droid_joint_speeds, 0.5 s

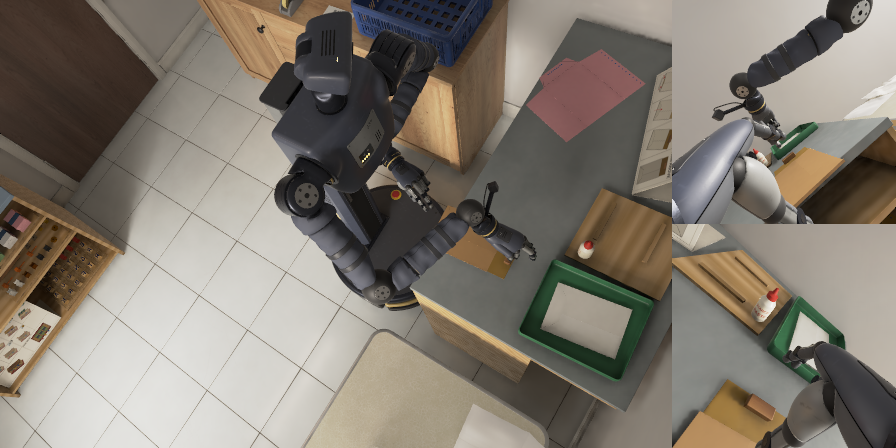R joints 44 16 -71 97 10 -81 67, 530 14 882, 5 1 -100, 100 7 5, 96, tips 15 -12 123, 24 105 124, 6 106 125, -10 40 66, -21 39 59. L joints -10 38 -86 121 -92 -66 96, 226 18 877, 66 -26 -70, -66 25 -71, 96, tips 15 12 123, 24 -102 125, 6 -106 125, -10 -40 66, -21 -39 60. Torso joints 771. Base. Camera 717 -478 2454, -40 18 -90, 81 53 -25

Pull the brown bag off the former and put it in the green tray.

[-0.06, 0.00, -0.01, -0.06, -0.07, 0.05, 0.06, 0.48, 0.000, 0.040, 0.002, 0.000, -0.044, 0.002, 0.000, -0.041, 0.000, 0.000, 0.000, 0.000, 0.000, 0.000, 0.000, 0.20, -0.16, -0.05, -0.78, -0.57, -0.21, 0.84, 0.45, 0.000, -0.045, 0.002, 0.000, 0.041, 0.002, 0.000, 0.042, 0.000, 0.000, 0.000, 0.000, 0.000, 0.000, 0.000, 0.000, 0.000, 0.000, 0.000]
